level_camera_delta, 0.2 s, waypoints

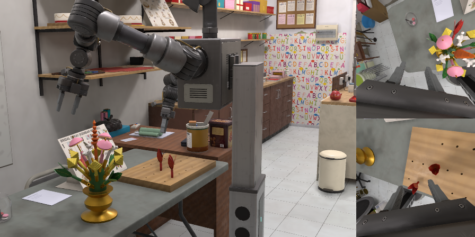R -89 493 2210, -21 95 -25, 9 27 96, 63. L -442 270 1619, -33 94 -6, 80 31 51, 51. Base. Camera 769, 0 19 98, 100 2 0

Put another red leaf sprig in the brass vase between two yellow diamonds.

R521515461515496490500 L499501500 B500500500
